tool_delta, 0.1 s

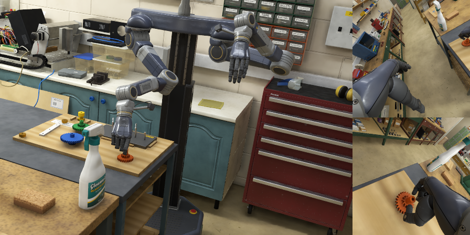R -125 681 1423, 0 100 0, 6 0 -100, 17, tips 17 25 106, 17 69 107, 6 44 74, -10 40 66, -22 39 60. L 266 365 1564, 0 100 0, 16 0 99, 96, tips 15 12 123, 21 -106 124, 4 -106 125, -13 -107 122, -28 -104 102. Base. Camera 724, 4 34 94, 99 -11 0

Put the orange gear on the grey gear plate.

R500500500500500500493t500504500i500495500m500500500r500500500l500499500 L500500500500500500500 B500500500
